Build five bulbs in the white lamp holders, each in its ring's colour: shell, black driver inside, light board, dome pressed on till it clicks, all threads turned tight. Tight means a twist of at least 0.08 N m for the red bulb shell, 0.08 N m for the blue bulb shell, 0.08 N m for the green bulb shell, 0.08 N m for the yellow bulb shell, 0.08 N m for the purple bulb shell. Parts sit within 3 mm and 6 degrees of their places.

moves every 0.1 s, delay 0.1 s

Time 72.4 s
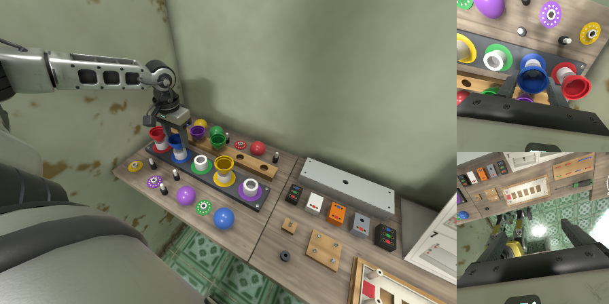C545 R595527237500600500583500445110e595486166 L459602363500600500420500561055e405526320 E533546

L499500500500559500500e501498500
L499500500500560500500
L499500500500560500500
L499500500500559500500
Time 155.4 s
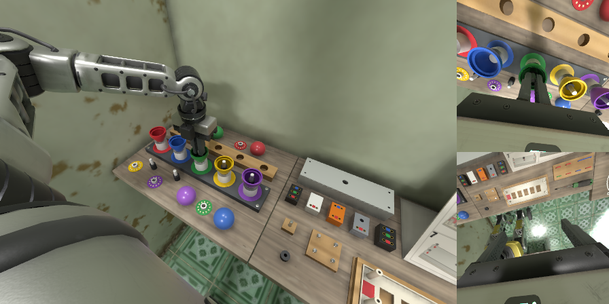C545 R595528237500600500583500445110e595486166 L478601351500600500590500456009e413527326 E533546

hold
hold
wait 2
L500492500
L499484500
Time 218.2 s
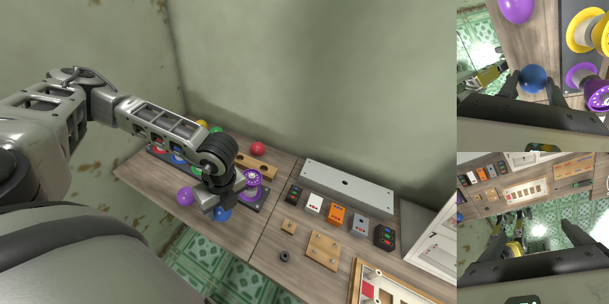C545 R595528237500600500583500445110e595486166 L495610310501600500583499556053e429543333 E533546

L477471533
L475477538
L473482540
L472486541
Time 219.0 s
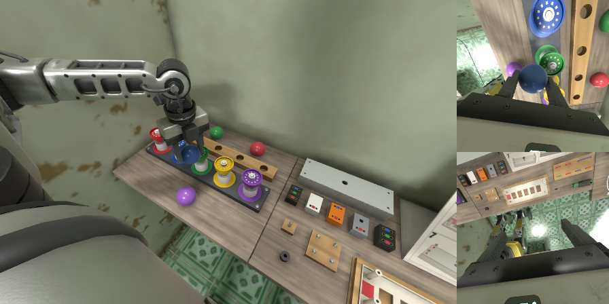C545 R595528237500600500583500445110e595486166 L473593343501600500583500556053e405532320 E533546

L473496540
L477501535
L481505528
L488507518
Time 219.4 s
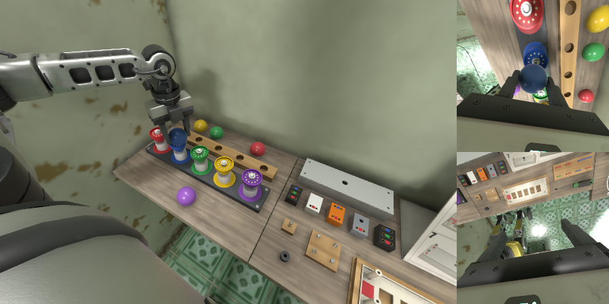C545 R595528237500600500583500445110e595486166 L462593359500600500583500556053e403531318 E533546

L494507508
L498505502
hold
hold
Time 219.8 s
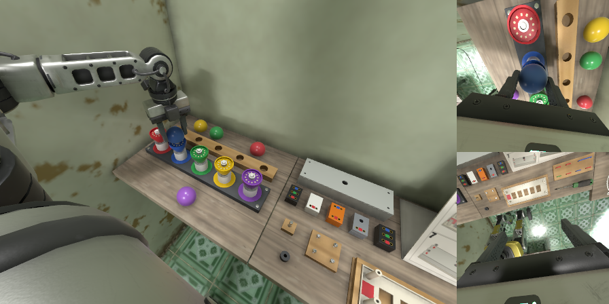C545 R595528237500600500583500445110e595486166 L459595363500600500583500556053e403532318 E533546

L500500500
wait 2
L501506500500500500490
L501512501
L500515501e503499504
L500515500
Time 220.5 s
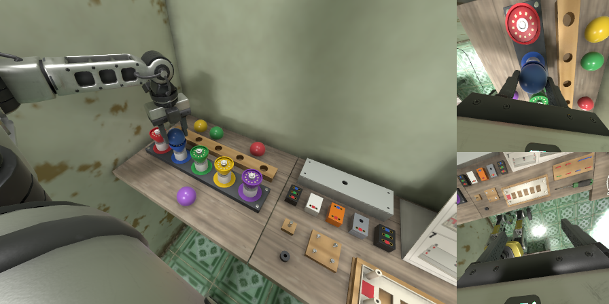C545 R595528237500600500583500445110e595486166 L459597363500600500583500556052e403532319 E533546

L500513500
L499515500
hold
L499515500
hold
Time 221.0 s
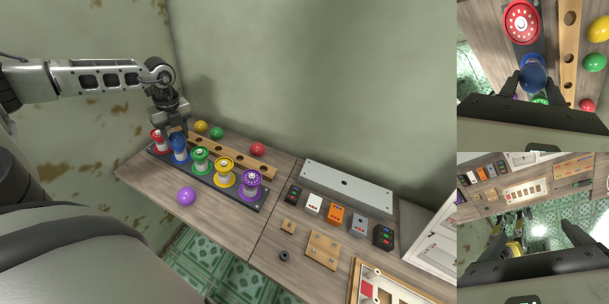C545 R595529237500600500583500445110e595486166 L459600364500600501583500556051e404532320 E533546

hold
L499511500
L499507500
L499503500
L499499500
hold
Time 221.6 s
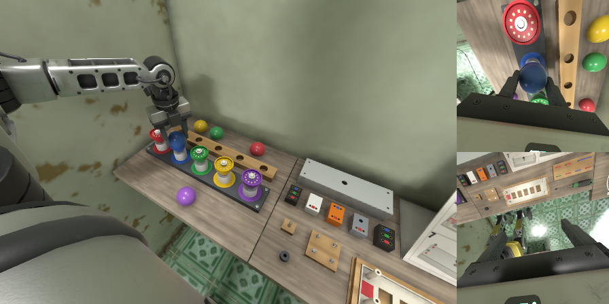C545 R595529237500600500583500445110e595486166 L459599363500600500583500556051e404532319 E533546

hold
hold
L500499500499500500515
hold
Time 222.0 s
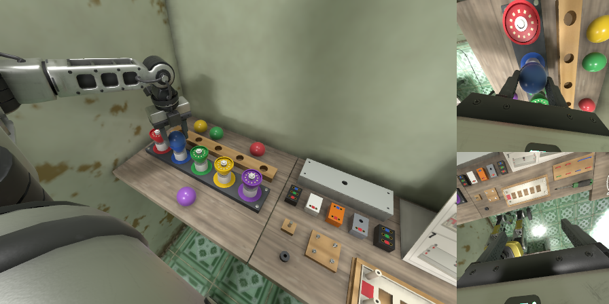C545 R595528237500600500583500445110e595486166 L459599363500600500583500556052e403532319 E533546

hold
hold
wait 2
L500490501
L501479502500502501500
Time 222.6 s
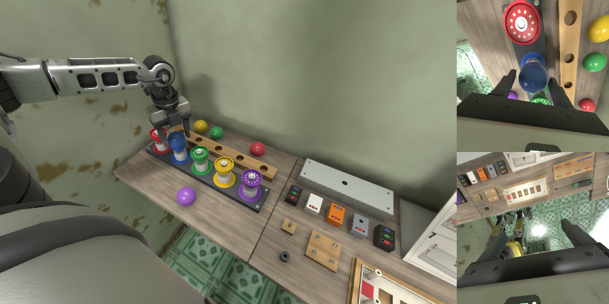C545 R595529237500600500583500445110e595486166 L459599363500600500583500556066e404532319 E533546

L504470505501506501500
L509467510501511501500
L516476519501513500500
L524490527501513500500
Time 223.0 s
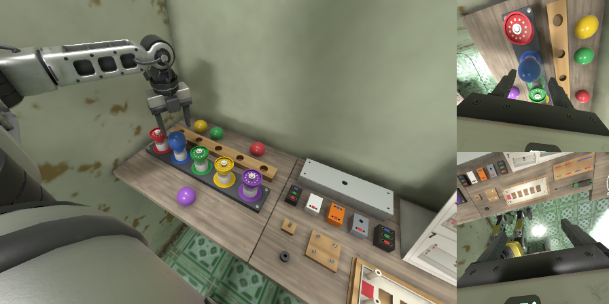C545 R595529237500600500583500445110e595486166 L461587366499600501588500548066e405530320 E533546

L528506532501514501500
L529517534502515501504e535501523
L528525533502516501500e536505519
L528527533503516500500e537509517
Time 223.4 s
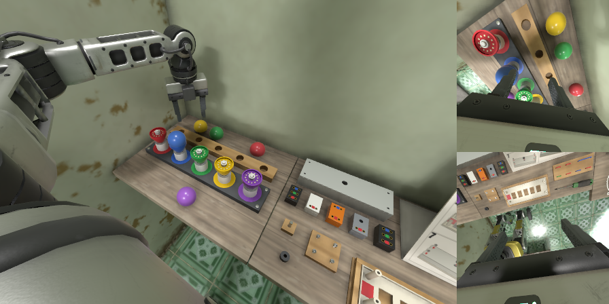C545 R595528237500600500583500445110e595486166 L473588378499600502596500528068e419530330 E533546

L527530531502515500500
L524530529502515500500
L519529523502513500500
L514525517502510500500
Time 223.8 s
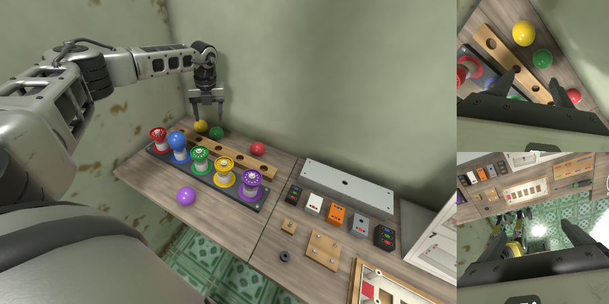C545 R595528237500600500583500445110e595486166 L484600392500600505600500505070e436535337 E533546

L508519510502506500500
L503513504501504500500
L500506501
hold
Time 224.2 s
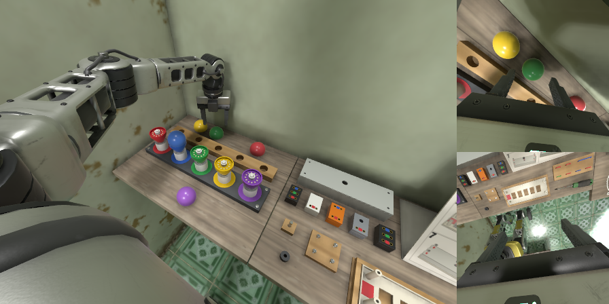C545 R595528237500600500583500445110e595486166 L489608397500600506600500494070e444539338 E533546

hold
hold
hold
L500507501
L500515501
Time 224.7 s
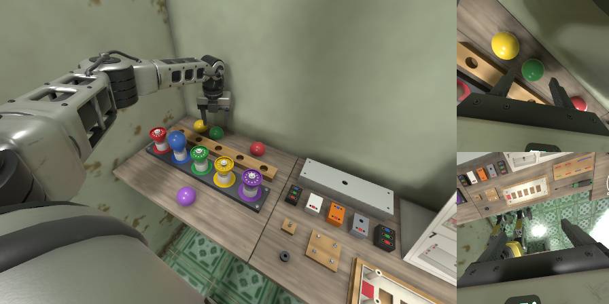C545 R595528237500600500583500445110e595486166 L489609397500600507600500494070e444539338 E533546

L500520500
L500521500
L500519500
L500514500
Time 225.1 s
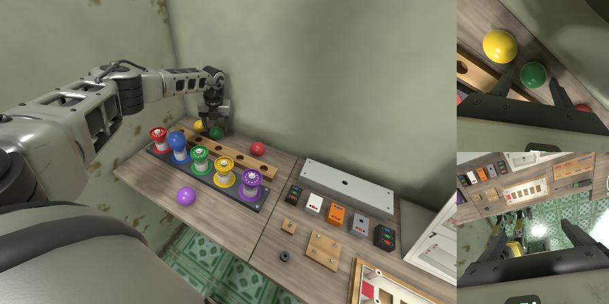C545 R595528237500600500583500445110e595486166 L489617397500600506600500494070e447543338 E533546

L500509500
L500506500
hold
hold
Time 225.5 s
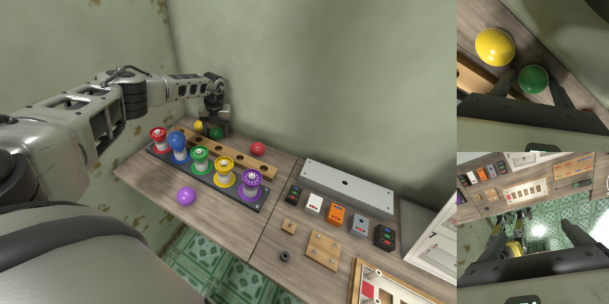C545 R595528237500600500583500445110e595486166 L489621397500600506600500494070e448545337 E533546

L500500500500500500477
hold
hold
hold
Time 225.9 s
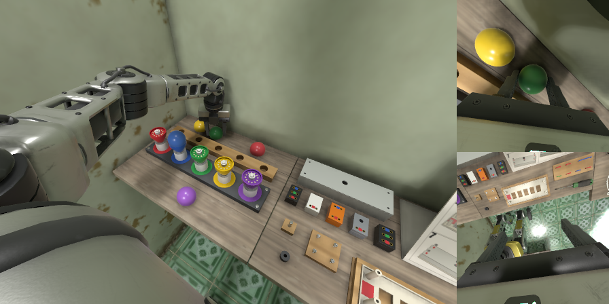C545 R595528237500600500583500445110e595486166 L488621397500600506600500494054e448545337 E533546

hold
hold
L500489499
L500477496
L497467487
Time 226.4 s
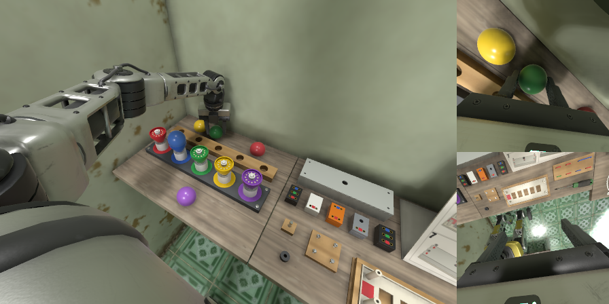C545 R595528237500600500583500445110e595486166 L489618396500600506600500494053e447545337 E533546

L494463475
L491466464
L490472456
L489476453
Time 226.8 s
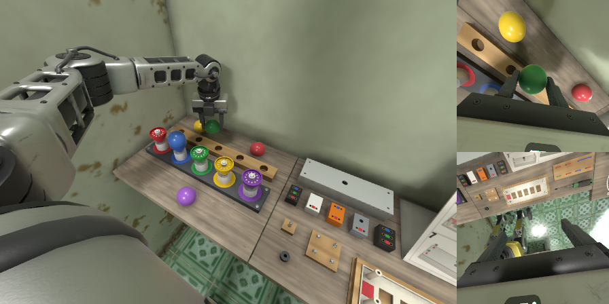C545 R595528237500600500583500445110e595486166 L486604384500600507600500494053e433537336 E533546

L489479452
L490480452
L490482453
L491489459
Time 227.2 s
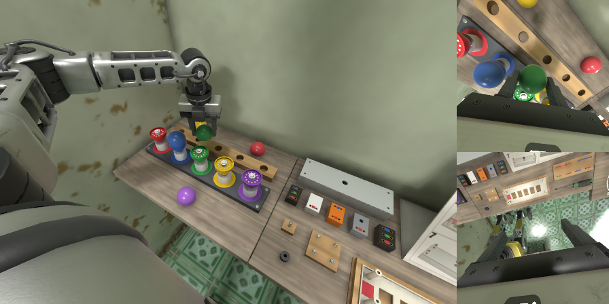C545 R595528237500600500583500445110e595486166 L481594364500600507600500494053e418533329 E533546

L492498466
L495505479
L498508491
L500506497500500500500
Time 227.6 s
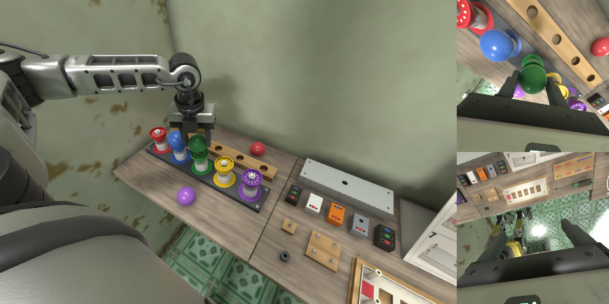C545 R595528237500600500583500445110e595486166 L478594352500600507600500494053e410532324 E533546

hold
hold
hold
hold
L500505501500500500490
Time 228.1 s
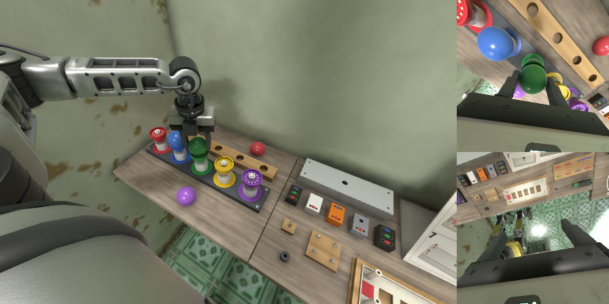C545 R595528237500600500583500445110e595486166 L478595351500600507600500494053e410532324 E533546

L500509501
L500512501
L500512501
L500511500
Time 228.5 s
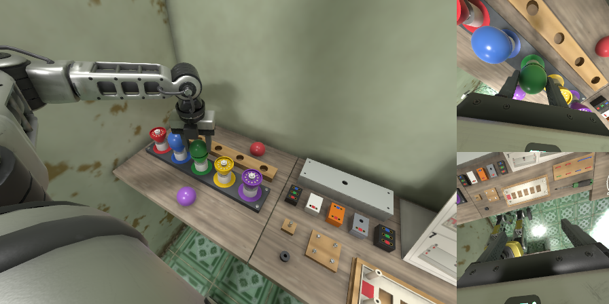C545 R595528237500600500583500445110e595486166 L478599352501600507600500494052e410533324 E533546

L499512500e501499501
L499515500
L499516500
hold
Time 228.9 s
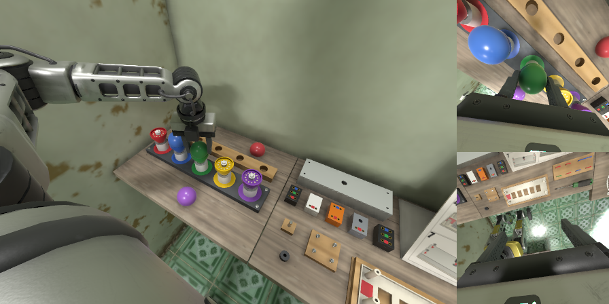C545 R595529237500600500583500445110e596486166 L479600352501600508600500494052e411533326 E533546

hold
L499511500
L499507500
L499503500
L499500500
L499499500
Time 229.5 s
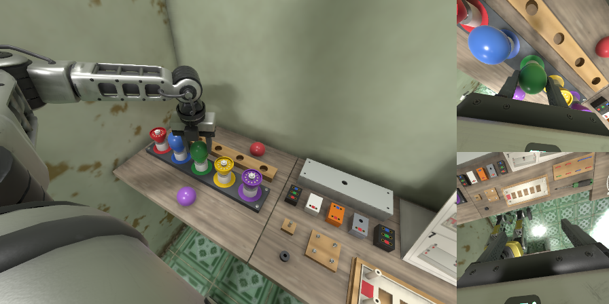C545 R595529237500600500583500445110e595486166 L478599352501600508600500494052e411533325 E533546

hold
hold
L499499500499500500514
hold
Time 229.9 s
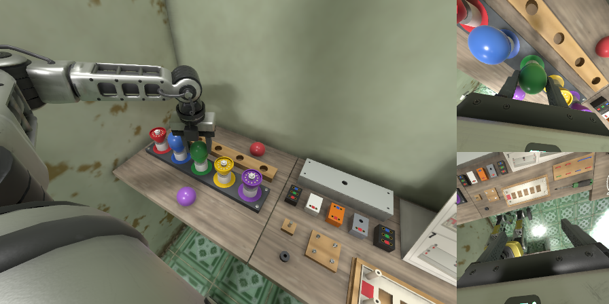C545 R595528237500600500583500445110e595486166 L478599352501600507600500494058e411533325 E533546

L500499500
hold
hold
hold
L500491500
